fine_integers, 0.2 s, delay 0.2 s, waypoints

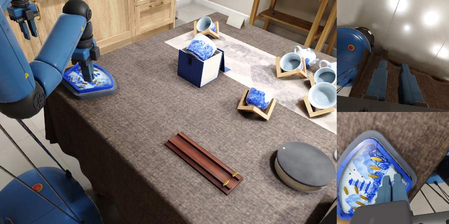R 362 -10 850, 0 0 -100, -80 -60 0, 6. L 331 400 857, 0 0 -100, 98 21 0, 22. Base. Camera 22 -744 1383, 53 53 -66, 73 -68 4
36185,-1000,84978,-28104,14010,60,592,33141,39991,85742,19701,24441,-11,2222,0,0,0

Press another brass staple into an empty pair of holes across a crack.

36923,-6175,84939,-28691,12772,63,1500,33127,39965,85737,19707,24448,0,2222,-1,-2,1
